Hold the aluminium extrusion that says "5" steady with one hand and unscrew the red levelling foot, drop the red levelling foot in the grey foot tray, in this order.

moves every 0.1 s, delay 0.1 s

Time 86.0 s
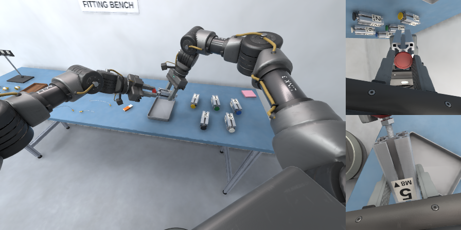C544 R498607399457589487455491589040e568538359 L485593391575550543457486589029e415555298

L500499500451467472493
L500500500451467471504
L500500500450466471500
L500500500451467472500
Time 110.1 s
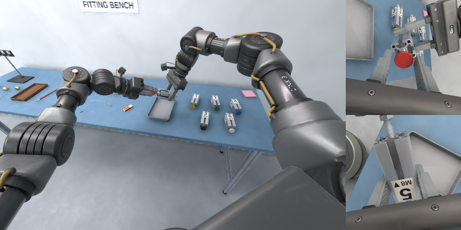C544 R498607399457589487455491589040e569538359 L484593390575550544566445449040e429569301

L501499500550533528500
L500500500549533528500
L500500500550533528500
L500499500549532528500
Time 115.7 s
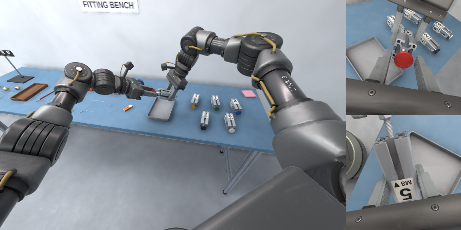C544 R498607399457589487455491589040e569538359 L484593390575550543540519410040e426567300

L501500499549533528500e495497499
L500499500549533528500
L500499500550532529500
L499499500550532528500
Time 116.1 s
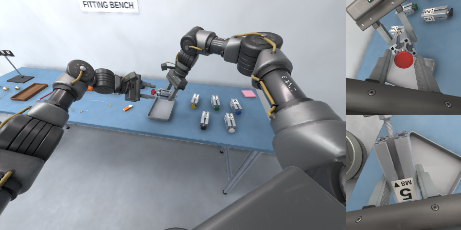C544 R498607399457589487454491589040e569538359 L484593390575550543483578439040e423565300

L499500499550533528500
L499500499550533528500
L500500499550533529500
L500500500549532528500
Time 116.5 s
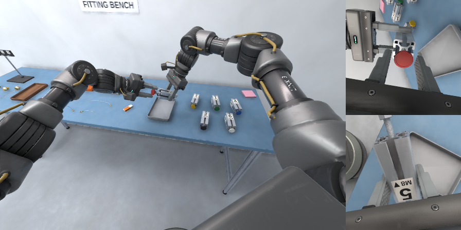C544 R498607399457589487454491589040e569538359 L484593390575550544440578514040e418562299

L500499500550533529500
L500499499549533528500
L500499499549533528500
L500499500550533528500
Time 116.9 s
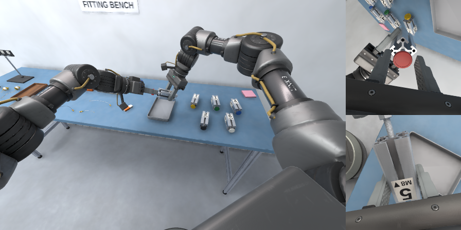C544 R498607399457589487454491589040e569538359 L484593390575550543441520578040e415557298

L500500500549532528500
L500499499543528524500
L500499499533522519483
L500500499509506505500
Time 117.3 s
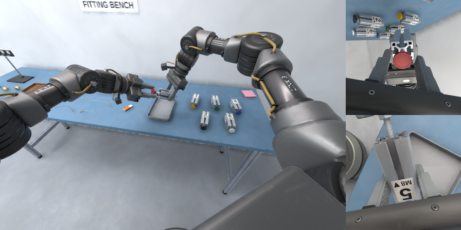C544 R498607399457589487454491589040e569538359 L484593390575550544483451586040e412552297

L500499500484489491500
L500500500464475479500
L499500500455470474500
L499500500451467471493
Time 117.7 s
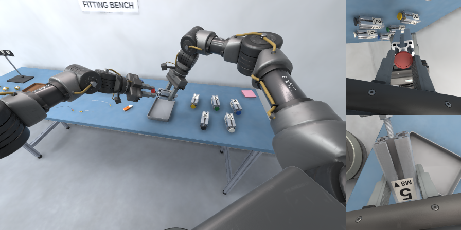C544 R498607399457589487454490588040e569538359 L484593390575550544463476590029e413555298

L499500500451467471504
L500500500451467472500
L500499500450467472500
L500499500450466472500
